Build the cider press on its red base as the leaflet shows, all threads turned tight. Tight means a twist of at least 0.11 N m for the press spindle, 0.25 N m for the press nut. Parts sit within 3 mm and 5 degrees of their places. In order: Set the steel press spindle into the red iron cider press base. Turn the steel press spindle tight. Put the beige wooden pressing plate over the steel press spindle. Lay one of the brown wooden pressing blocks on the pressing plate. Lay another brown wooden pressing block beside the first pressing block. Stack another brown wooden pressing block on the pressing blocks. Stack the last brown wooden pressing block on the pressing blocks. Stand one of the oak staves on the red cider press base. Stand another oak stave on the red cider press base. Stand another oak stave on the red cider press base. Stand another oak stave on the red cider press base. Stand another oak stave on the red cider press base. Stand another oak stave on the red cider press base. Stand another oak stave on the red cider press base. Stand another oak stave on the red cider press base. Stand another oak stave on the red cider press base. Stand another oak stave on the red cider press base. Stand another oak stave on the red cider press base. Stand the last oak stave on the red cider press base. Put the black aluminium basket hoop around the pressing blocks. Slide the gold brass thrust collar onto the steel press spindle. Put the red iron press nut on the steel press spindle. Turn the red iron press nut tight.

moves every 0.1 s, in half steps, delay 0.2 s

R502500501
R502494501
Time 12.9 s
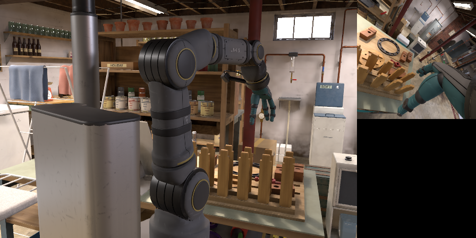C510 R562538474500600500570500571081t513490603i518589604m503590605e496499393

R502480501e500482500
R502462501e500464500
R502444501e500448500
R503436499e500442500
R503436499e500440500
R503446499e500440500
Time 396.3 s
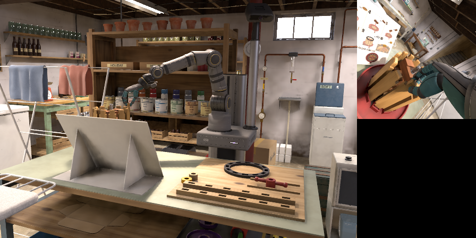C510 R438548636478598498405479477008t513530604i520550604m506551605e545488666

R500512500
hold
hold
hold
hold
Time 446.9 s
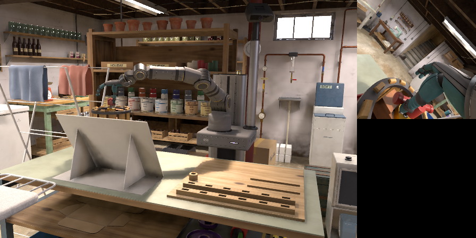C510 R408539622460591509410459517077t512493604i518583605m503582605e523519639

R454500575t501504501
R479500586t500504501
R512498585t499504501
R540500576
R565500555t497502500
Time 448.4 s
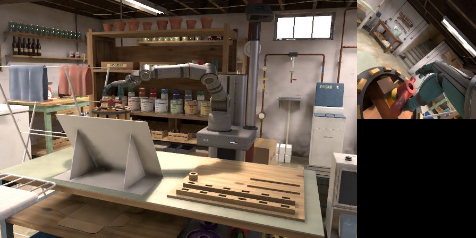C510 R416540628460591508410459517074t510495604i518583605m503582605e535512636

R415504495t504500501
R420504528t503502501
R432502554t503503501
R454500575t502504501
R479498586t500505501
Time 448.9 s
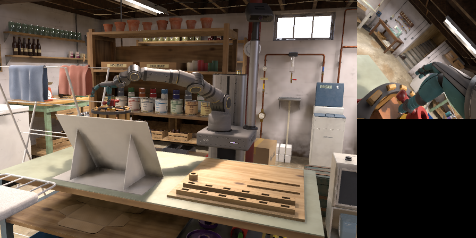C510 R401541625461592508410460517077t514492604i518583605m503582605e517522643

R512498585e538452495
R540500576t497504501
R565500555
R581502534t496501500
R588502504t496499499
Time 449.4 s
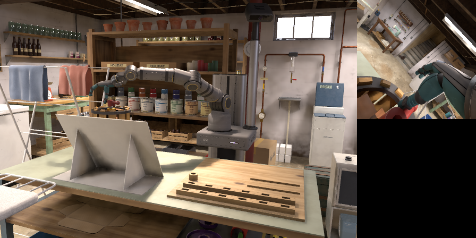C510 R401541639460591508410459517072t516498605i518583605m503582605e523514643

R585504478
R567504456t498496499
R548502445t499496499
R528502446t500496499
R513502452t501496499
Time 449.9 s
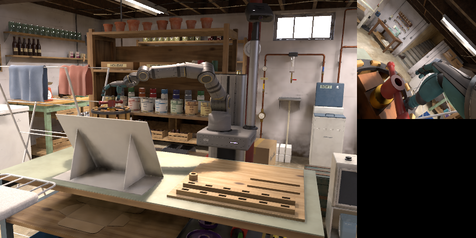C510 R417541637460591508410459517071t511498605i518583605m503582605e538508638

R506500466
R500500477t502497500
hold
Rt503498500
hold
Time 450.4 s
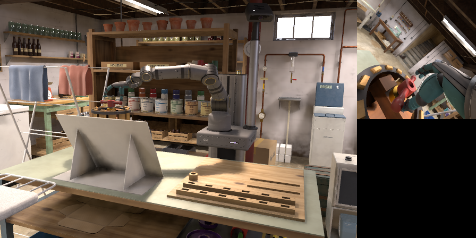C510 R418541630460591508410459517075t511495604i518583605m503582605e539510636

Rt503499500
hold
Rt502500500
R501500498t502500500
R499500491
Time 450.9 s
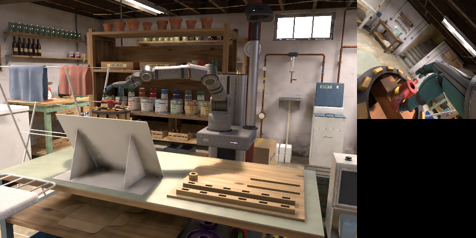C510 R418541630460591508410459517075t513495604i518583605m503582605e539510636

R494500481t502500500
R485500471
R477500464
R461500460
R443500462
